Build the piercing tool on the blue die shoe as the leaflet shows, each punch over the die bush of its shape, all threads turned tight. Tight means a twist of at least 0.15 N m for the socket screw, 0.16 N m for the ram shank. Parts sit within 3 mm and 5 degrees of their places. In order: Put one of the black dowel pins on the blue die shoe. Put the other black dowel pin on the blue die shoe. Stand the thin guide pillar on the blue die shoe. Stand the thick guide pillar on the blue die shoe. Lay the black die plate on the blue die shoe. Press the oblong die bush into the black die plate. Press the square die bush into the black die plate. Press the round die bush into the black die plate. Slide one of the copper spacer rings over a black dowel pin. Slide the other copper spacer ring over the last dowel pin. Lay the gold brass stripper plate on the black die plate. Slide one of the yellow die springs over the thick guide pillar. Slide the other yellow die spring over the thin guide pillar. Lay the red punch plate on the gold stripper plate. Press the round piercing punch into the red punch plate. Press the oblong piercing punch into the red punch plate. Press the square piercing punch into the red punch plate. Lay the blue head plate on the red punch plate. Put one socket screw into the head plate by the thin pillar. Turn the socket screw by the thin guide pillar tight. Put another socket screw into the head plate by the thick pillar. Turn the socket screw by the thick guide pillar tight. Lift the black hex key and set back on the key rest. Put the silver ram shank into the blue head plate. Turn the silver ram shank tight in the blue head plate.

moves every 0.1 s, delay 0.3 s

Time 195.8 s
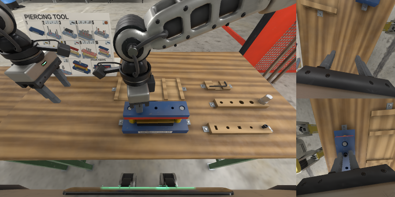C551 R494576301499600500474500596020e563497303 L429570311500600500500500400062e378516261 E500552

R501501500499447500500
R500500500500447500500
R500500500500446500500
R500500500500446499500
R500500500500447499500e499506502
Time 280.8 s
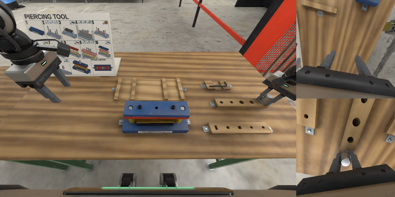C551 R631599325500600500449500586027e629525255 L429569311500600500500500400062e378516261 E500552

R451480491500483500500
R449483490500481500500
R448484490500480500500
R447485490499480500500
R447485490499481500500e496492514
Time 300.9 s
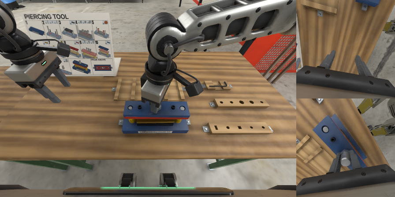C552 R509575301500600500459500409027e580507303 L429569311500600500500500400062e378516261 E500552

R499501499500552500500e497490498
R499501499500554500500
R499501499500554500500
R499501499500553500500
R499501499500553500500e497489497
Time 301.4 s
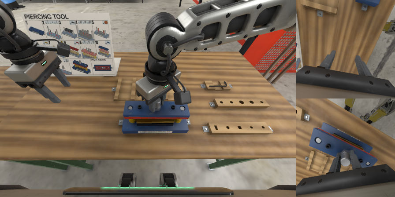C552 R508575301500600500418500443027e579504302 L429569311500600500500500400062e377516261 E500552

R499501499500553500500
R499501499500554500500
R499501499500554500500e496489497
R499501499500553500500
R499501499500553500500
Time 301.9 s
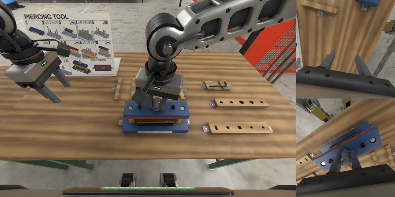C551 R509575301500600500407500537027e577499301 L429570311500600500500500400062e378516261 E500552

R499501499500554500500e494487495
R499501499501554500500
R499501499501553500500
R499501499500553500500
R499501500500554500500e491485493
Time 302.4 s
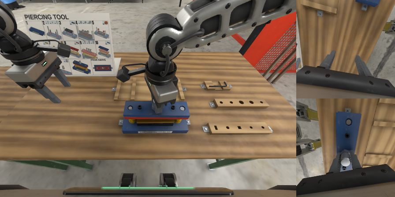C551 R509576301500600500479500598027e575494299 L429570311500600500500500400062e378516261 E500552

R499501499501554500500
R499501499501553500500
R499501500500553500500
R499501500500553500500e487483491
R499501500501554500500
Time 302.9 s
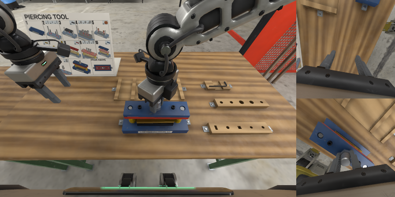C551 R509575301500600500570500571027e572486296 L429570311500600500500500400062e378516261 E500552

R499501500500553500500
R499501500500553500500
R499501500501553500500
R499501499500553500500
R499501499500553500500
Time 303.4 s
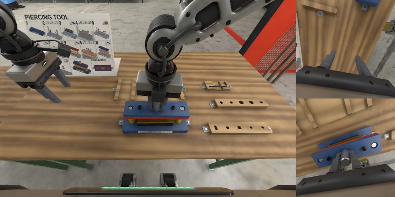C551 R509576301500600500598500482027e566479291 L429570311500600500500500400062e378516261 E500552

R499501499500553500500
R500501499500553500500
R500501499500553500500
R500501499500553500500
R500501499500547500500e474490481
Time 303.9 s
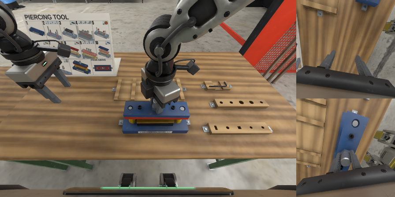C551 R508576301500600500539500408027e557471284 L429570311500600500500500400062e378516261 E500552

R499501499500527500500
R499501499500509500500
hold
hold
R500501499500499500512
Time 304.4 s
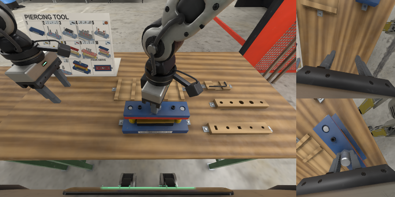C551 R509576301500600500459500409027e547465275 L429570311500600500500500400062e378516261 E500552

hold
hold
hold
R500500500500493500500
R500500500500474500500
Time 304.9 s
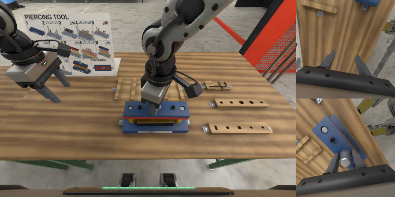C551 R509576301500600500458500409039e546465275 L429570311500600500500500400062e378516261 E500552

R500500500500456500500
R500500500500448500500
R500500500500447500500
R500500500500447500500
R500500500500447500500
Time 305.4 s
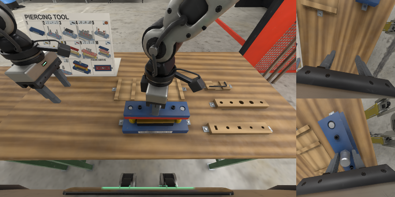C551 R508576301500600500492500400039e550467278 L429570311500600500500500400062e378516261 E500552

R500500500500447500500
R499500501501447500500
R499500501501447500500
R500500500500448500500
R500500500500448499500
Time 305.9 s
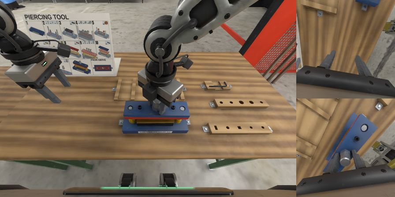C551 R509576301500600500579500438039e561473286 L429570311500600500500500400062e378516261 E500552

R500500500500447500500
R500500500500447500500
R501500499500447500500
R500500499500447500500
R500500500500447500500e507513506
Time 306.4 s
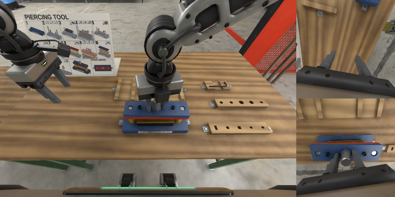C551 R508576301500600501595500531039e569482293 L429570311500600500500500400062e378516261 E500552

R500500501500447500500
R500500500500447500500
R500500500500447500500
R500500500500447499500e503510505
R499500500500447499500
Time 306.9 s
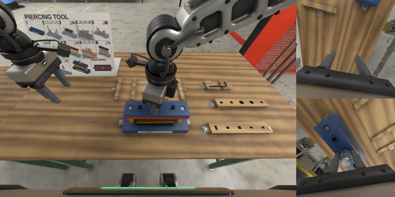C551 R509576301500600500527500596039e574490297 L429570311500600500500500400062e378516261 E500552

R499500500500447500500
R500500500500447500500
R501500500500447500500e503508502
R500500499500447500500
R500499500500447500500
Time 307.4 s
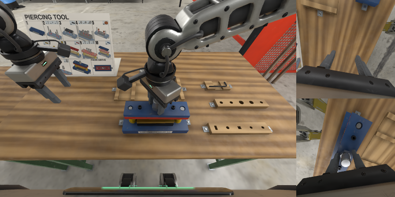C551 R508576301500600500435500576039e576497300 L429570311500600500500500400062e378516261 E500552

R500500500500447499500
R500500500500447499500e501508503
R500500500500447500500
R500500500500447500500
R500500500500447500500e501507502
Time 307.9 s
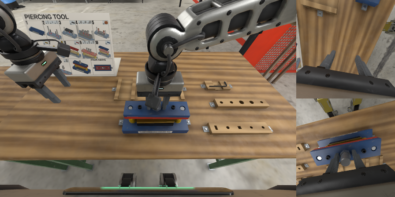C551 R509575301500600501401500488039e578502302 L429570311500600500500500400062e378516261 E500552

R500500500500453500500
R500500500500473500500
R500500500500491499500
hold
R500500500500500500461
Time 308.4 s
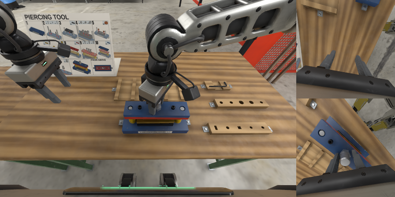C551 R508576301500600500451500413039e579506303 L429570311500600500500500400062e378516261 E500552

hold
hold
hold
R500500499500507500500
R500501499500527500500
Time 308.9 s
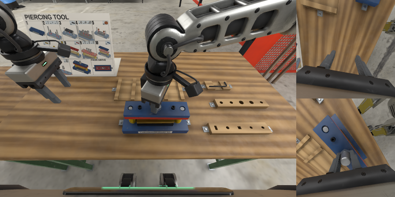C552 R509576301500600500459500409027e579507303 L429570311500600500500500400062e378516261 E500552

R500501499500544500500e498492498
R500501499500552500500
R500501499500554500500
R500501499500553501500e498491497
R499501499500553501500
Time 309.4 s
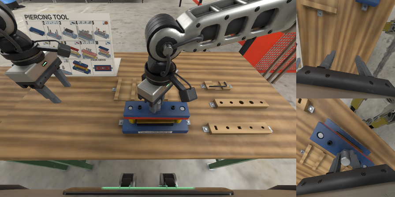C551 R509576301500600500430500428027e579505303 L429570311500600500500500400062e378516261 E500552

R499501498500553500500
R499501499500553500500e496490497
R499501499500553500500
R499501499500553500500
R499501499500553500500e495488496
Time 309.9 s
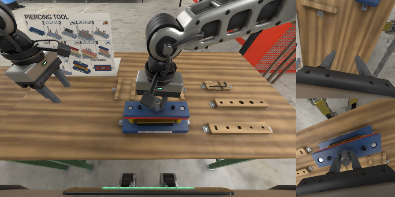C551 R509575302500600500400500509027e578501301 L429570311500600500500500400062e378516261 E500552

R499501499501553500500
R499501499501553500500
R498501499500553500500
R498501499500554500500e493486495
R498501499501553500500
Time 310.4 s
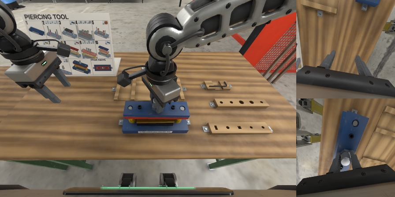C551 R509575301500600500461500592027e576494299 L429570311500600500500500400062e378516261 E500552

R498501499501553500500
R499501500500553500500e491485493
R499501500500553500500
R499501500501553500500
R499501500501553500500
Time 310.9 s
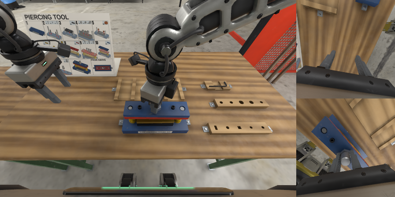C551 R509576301500600500555500584027e573488296 L429570311500600500500500400062e377516261 E500552

R499501500501553500500
R499501500501553500500e485483488
R499501500501553500500
R499501500500553500500
R499501500500553500500
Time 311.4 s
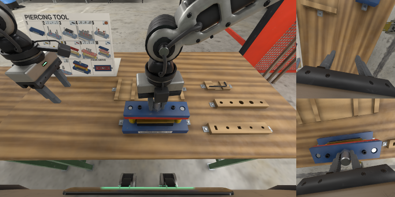C551 R509576301500600500599500511027e568481292 L429570311500600500500500400062e378516261 E500552

R500501500501553500500
R500501500500553500500
R500501500500553500500
R500501499500553500500
R500501499500553500500
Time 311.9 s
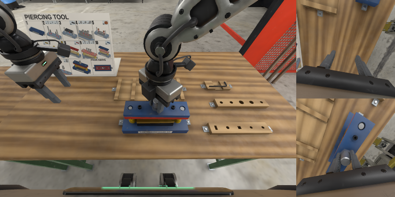C551 R508576301500600500557500418027e559472285 L429570311500600500500500400062e378516261 E500552

R500501499500547500500e474490481
R500501500500527500500
R500501499500509500500
hold
hold
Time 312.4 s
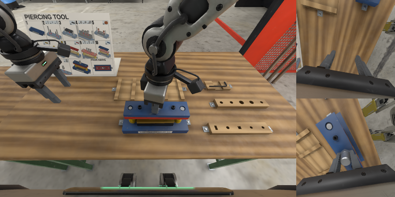C552 R508576301500600500466500406027e548466276 L429570311500600500500500400062e378516261 E500552

R500501499500499500512
hold
hold
hold
R500500500500494500500
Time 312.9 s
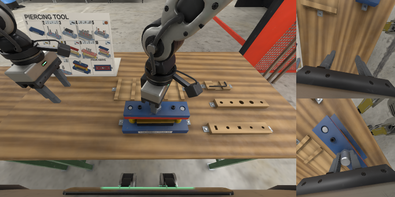C551 R509576301500600500458500409038e546465275 L429570311500600500500500400062e378516261 E500552

R500500500500477500500
R500500500500460500500
R500499500500453500500
R500499500500453500500
R499500500500454500500
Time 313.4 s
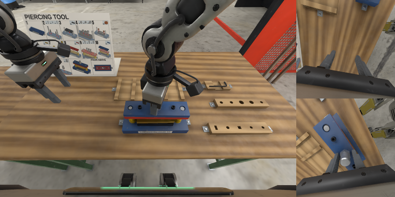C551 R509576301500600500472500404039e548466276 L429570311500600500500500400062e378516261 E500552

R500500500500459500500
R500500500500476500500
R500500500
hold
R500500500500501500461
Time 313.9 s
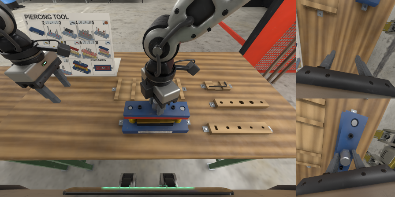C551 R508576301500600500547500411039e557470283 L429570311500600500500500400062e378516261 E500552

hold
hold
hold
R500500500500505500500
R500500500500523500500
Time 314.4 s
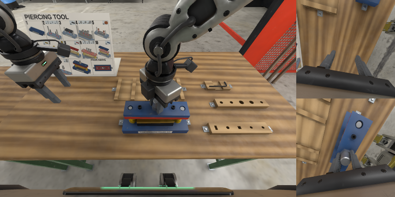C551 R508576301500600500558500418028e558471284 L429570311500600500500500400062e378516261 E500552

R500501500500539500500
R500501500500546500500
R500501500500542500500
R500501499500525500500
hold
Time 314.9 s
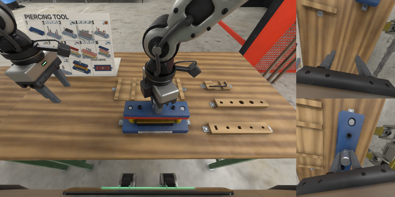C551 R508576301500600500531500405027e554469281 L429570311500600500500500400062e378516261 E500552

hold
R501501499500503500522
hold
hold
hold
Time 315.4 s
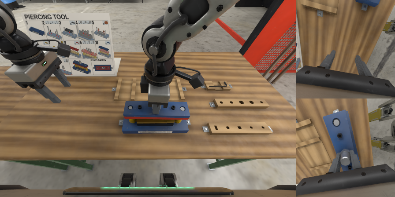C551 R508576301500600501495501400028e550467278 L429570311500600500500500400062e378516261 E500552

R500499501
R500492501e507499499
R500483500
R501474505
R503467512
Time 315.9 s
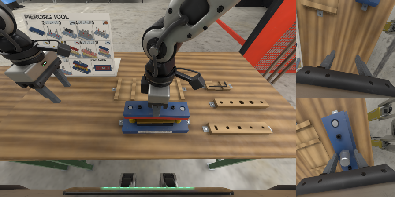C551 R509576301500600501493501400050e550466277 L429570311500600500500500400062e378516261 E500552

R508472525
R513483538
R519491546
R522493547e517516520
R527494542e527520521
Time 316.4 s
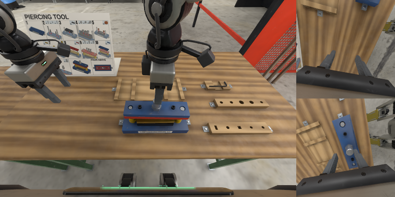C551 R510563307499600501492501400050e558464275 L429570311500600500500500400062e378516261 E500552

R533494537e537525520
R541495527e545525513
R547496514e550523503
R548497497e554522493
R546499483e556523485
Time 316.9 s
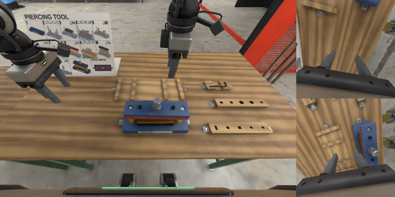C551 R523558329500600500493500400050e572474285 L429570311500600500500500400062e378516261 E500552

R543500474e553523478
R540501469e547521473
R534502468e540521472
R527503470e532519474
R520505476e523517480
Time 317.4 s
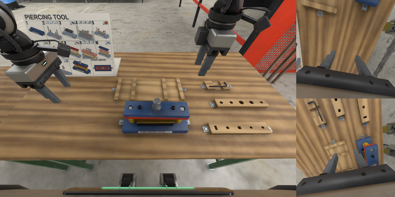C551 R548557327499600501492501400050e601486280 L429570311500600500500500400062e378516261 E500552

R514506483e517517487
R507505491e509513495
R502503496
hold
R500499500
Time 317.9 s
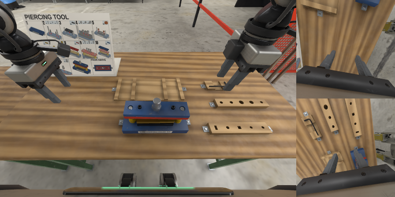C551 R561559313500600501492501400050e617496267 L429570311500600500500500400062e378516261 E500552

hold
hold
hold
hold
hold
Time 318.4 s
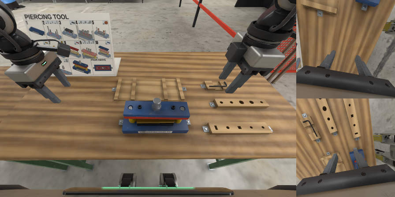C551 R562560312500600501492501400050e618498267 L429570311500600500500500400062e378516261 E500552

hold
hold
hold
hold
hold
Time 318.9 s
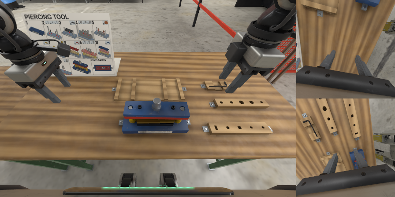C551 R562560312500600501492501400050e618498267 L429570311500600500500500400062e378516261 E500552

hold
hold
hold
hold
hold
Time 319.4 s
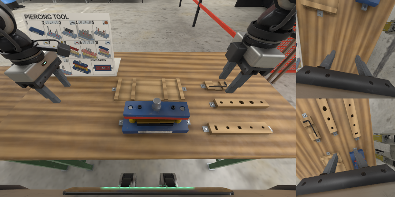C551 R562560312500600501492501400050e618498267 L429570311500600500500500400062e378516261 E500552

done
